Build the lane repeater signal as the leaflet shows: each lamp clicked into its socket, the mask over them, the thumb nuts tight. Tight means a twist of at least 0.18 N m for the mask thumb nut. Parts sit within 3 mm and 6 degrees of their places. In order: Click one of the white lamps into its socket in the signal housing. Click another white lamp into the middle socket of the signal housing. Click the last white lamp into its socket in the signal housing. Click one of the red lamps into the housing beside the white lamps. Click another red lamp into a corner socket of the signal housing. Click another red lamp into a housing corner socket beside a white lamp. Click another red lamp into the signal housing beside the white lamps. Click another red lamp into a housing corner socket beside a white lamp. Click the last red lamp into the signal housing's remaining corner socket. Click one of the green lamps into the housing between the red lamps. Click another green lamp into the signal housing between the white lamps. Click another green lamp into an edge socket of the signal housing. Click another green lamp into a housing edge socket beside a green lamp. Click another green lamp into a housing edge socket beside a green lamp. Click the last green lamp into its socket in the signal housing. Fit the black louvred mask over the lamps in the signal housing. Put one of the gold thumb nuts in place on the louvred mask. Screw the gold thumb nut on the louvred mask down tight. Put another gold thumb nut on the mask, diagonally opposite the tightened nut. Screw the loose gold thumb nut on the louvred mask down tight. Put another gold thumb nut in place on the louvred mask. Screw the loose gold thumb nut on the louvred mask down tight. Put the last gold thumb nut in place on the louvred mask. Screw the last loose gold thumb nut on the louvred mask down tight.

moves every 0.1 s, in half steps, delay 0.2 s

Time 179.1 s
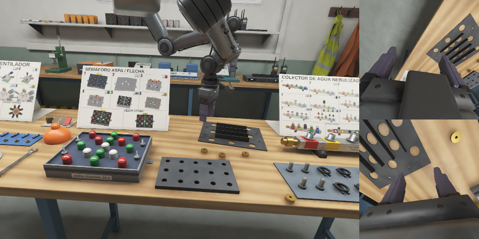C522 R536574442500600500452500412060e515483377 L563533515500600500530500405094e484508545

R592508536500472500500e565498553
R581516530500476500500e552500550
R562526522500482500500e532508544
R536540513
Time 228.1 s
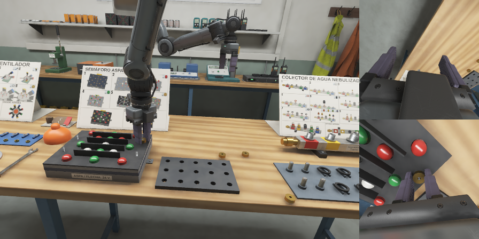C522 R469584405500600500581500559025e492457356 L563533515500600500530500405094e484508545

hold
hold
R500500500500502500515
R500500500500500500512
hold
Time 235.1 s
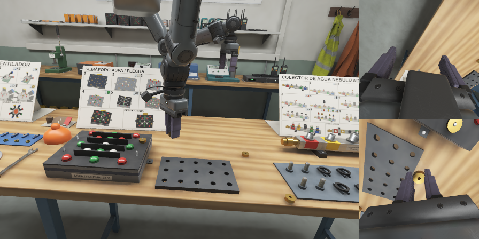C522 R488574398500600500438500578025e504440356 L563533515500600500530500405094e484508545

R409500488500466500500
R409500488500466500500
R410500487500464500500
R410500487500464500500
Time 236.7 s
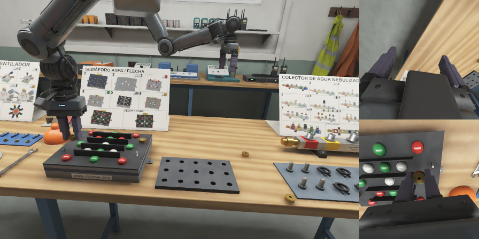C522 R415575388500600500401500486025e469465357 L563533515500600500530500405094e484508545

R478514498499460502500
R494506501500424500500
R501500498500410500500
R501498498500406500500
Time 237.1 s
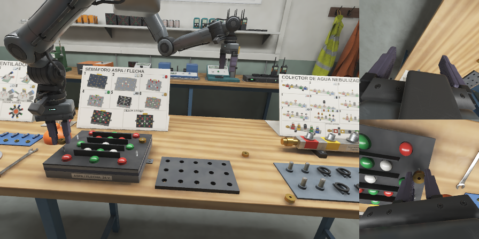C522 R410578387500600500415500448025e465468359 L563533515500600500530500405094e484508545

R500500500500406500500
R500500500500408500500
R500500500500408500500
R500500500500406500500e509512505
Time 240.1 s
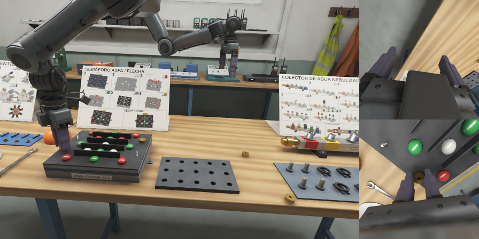C522 R410582387500600500579500438025e468476362 L563533515500600500530500405094e484508545

R500504500500546500500e499502502
R500504500500584500500
R500504500500602500500
R500504500500606500500
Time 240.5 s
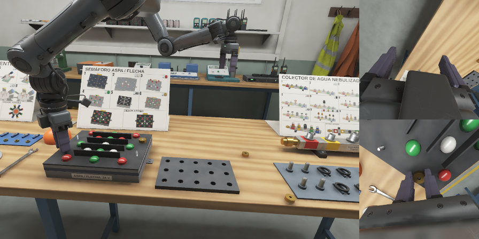C522 R409583387500600500562500421025e468475362 L563533515500600500530500405094e484508545

R500504500500606500500
R500504500500606500500
R501504498500606500500
R501504498500606500500
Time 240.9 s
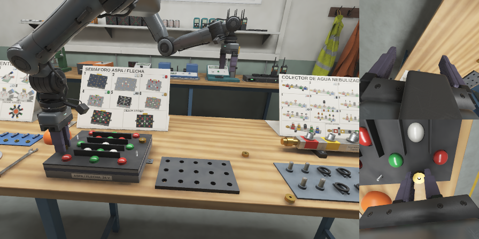C522 R409583387500600500487500401025e465472361 L563533515500600500530500405094e484508545

R501504498500608500500e494494498
R501504498500608500500
R501504498500606500500
R501504498500606500500
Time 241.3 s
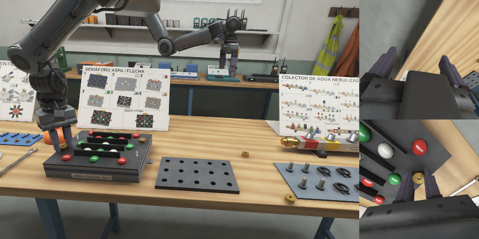C522 R409583387500600500419500441025e463470360 L563533515500600500530500405094e484508545

R500504500500606500500
R500504500500606500500
R500504500500606500500e497498500
R500504500500606500500
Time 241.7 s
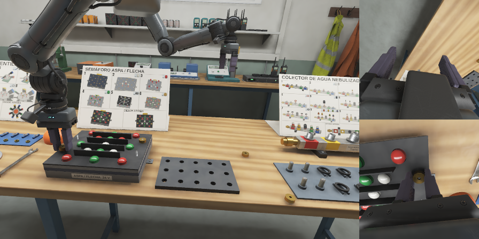C522 R409583387500600500404500527025e461467359 L563533515500600500530500405094e484508545

R500504500500608500500e497498500
R500504500500608500500e502506501
R500504500500606500500
R500504500500606500500e499502502
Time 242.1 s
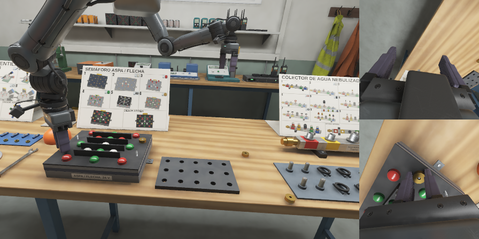C522 R409583387500600500444500583025e461467359 L563533515500600500530500405094e484508545

R500504500500606500500e500506503
R500504500500606500500
R500504500500606500500e499504502
R500504500500606500500
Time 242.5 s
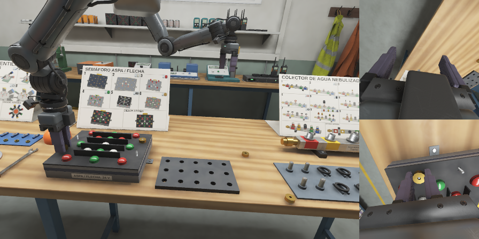C522 R409583387500600500521500598025e460467359 L563533515500600500530500405094e484508545

R500504500500608500500e500506503
R500504500500600500500
R500504500500562500500
hold
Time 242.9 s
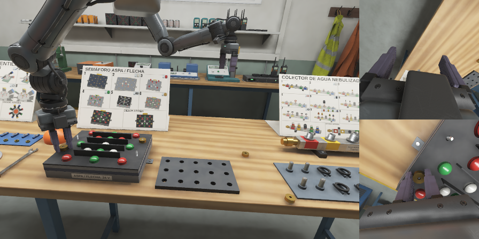C522 R409584387500600500585500553025e461467359 L563533515500600500530500405094e484508545

hold
hold
R500504500500500500515
R500504500500500500509
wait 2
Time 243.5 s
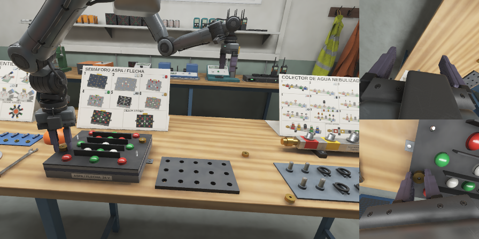C522 R409584387500600500593500537025e460467359 L563533515500600500530500405094e484508545

hold
hold
R500500500500476500500
R500500500500434500500e510512503
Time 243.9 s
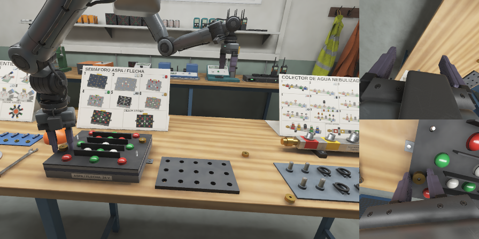C522 R409584387500600500592500539034e460467359 L563533515500600500530500405094e484508545

R500500500500404500500
R501500498500396500500
R498500499500396500500
R500500500500396500500
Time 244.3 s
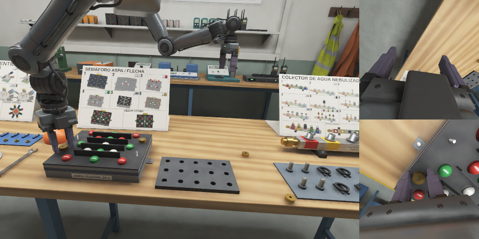C522 R409584387500600500553500585034e462469360 L563533515500600500530500405094e484508545

R502500501500394500500e513516506
R500500500500394500500
R500500500500396500500
R499498502500396500500
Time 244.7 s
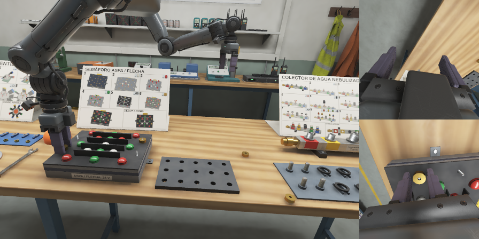C522 R409584387500600500466500594034e465472361 L563533515500600500530500405094e484508545

R500500500500396500500
R500500500500394500500e511516506
R500500500500394500500
R500500500498396499500
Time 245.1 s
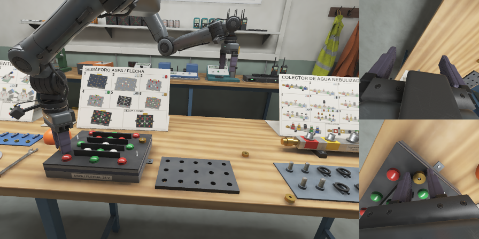C522 R409584387500600500409500540034e467474362 L563533515500600500530500405094e484508545

R500500500500396500500
R499500502500394500500e512516507
R502500501500394500500
R500500500500396500500
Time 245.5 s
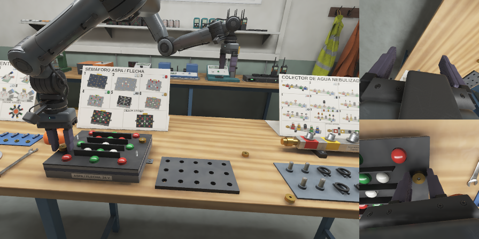C522 R409584387500600500404500471034e469477363 L563533515500600500530500405094e484508545

R500498500500396500500
R500500500500394500500e511516509
R500500500500394500500
R500500500500396500500
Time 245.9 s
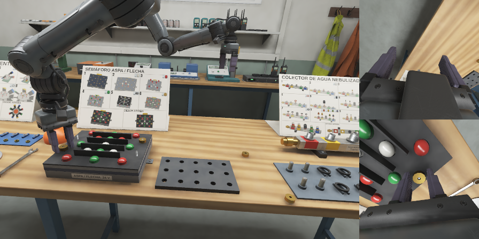C522 R409584387500600500464500407034e471480364 L563533515500600500530500405094e484508545

R498500499500396500500e500504503
R500500500500396500500
R498498499500394500500e498498499
R500500500500394500500
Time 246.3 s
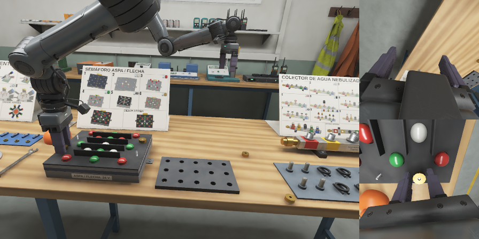C522 R409584387500600500541500409034e473482365 L563533515500600500530500405094e484508545

R500500500500420500500
R502500501500462500500
hold
R500500500
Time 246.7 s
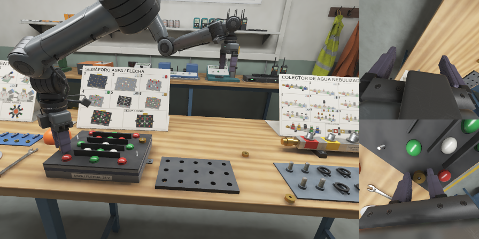C522 R409583387500600499578500438034e473482366 L563533515500600500530500405094e484508545

R500500500500502500466
hold
R500500500
hold
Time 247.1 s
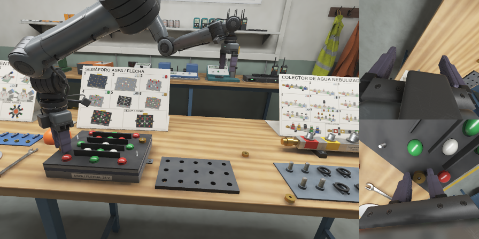C522 R409583387500600499578500438034e473482366 L563533515500600500530500405094e484508545

hold
hold
R500500500500524500500
R500500500500566500500
R500500500500594500500
